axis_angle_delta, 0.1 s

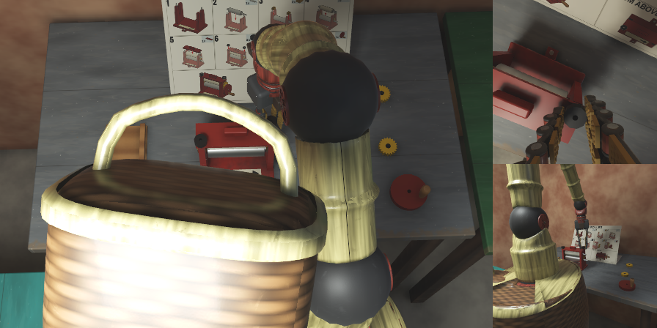R 494 -45 168, -1 0 -100, 24 -97 0, 25. Base. Camera -95 162 1414, 37 -10 -92, -25 -97 0

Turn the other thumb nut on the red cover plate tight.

position: 0.0 0.0 0.1; rotation: 0.00 0.00 -1.00 1.9; gripper: 3.5
